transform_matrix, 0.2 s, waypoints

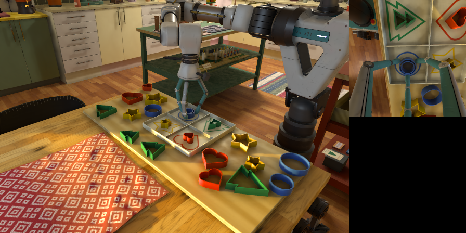R 397 -252 31, 0 1 -100, 91 -41 0, 49, tips 0 -31 199, 27 16 199, -26 15 200. Base. Camera 946 400 503, -52 -70 -50, -80 59 1
matrix: 0.414 0.910 0.001 0.397 0.910 -0.414 0.013 -0.252 0.012 -0.004 -1.000 0.031; gripper: 0.049; thumb: 0.000 -0.031 0.199; index: 0.027 0.016 0.199; middle: -0.026 0.015 0.200
base: 0.000 0.000 0.000

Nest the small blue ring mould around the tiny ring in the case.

matrix: 0.414 0.910 0.002 0.396 0.910 -0.414 0.013 -0.252 0.012 -0.004 -1.000 0.046; gripper: 0.058; thumb: 0.000 -0.036 0.199; index: 0.031 0.018 0.199; middle: -0.031 0.018 0.200
